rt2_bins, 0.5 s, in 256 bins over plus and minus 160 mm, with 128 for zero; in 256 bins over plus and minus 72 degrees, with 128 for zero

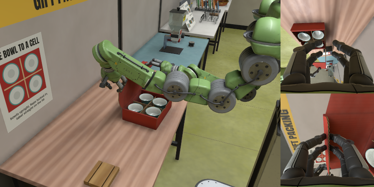R 600 -55 262, 100 0 -10, -10 0 -100, 0, tips 19 -8 145, 18 6 147, -18 7 146, -18 -8 146. L 651 181 254, 10 -50 -86, 99 0 12, 26, tips 19 21 147, 18 -21 146, -18 -21 147, -18 21 147. Base. Camera 122 1082 830, 35 -79 -51, -91 -42 3

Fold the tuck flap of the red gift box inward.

0 128 128 128 128 128 128 221 128 116 130 128 141 130 128 141 130 128 115 129 128 128 128 128 128 128 203 128 128 128 128 128 128 128 128 128 128 128 128 128 128 128
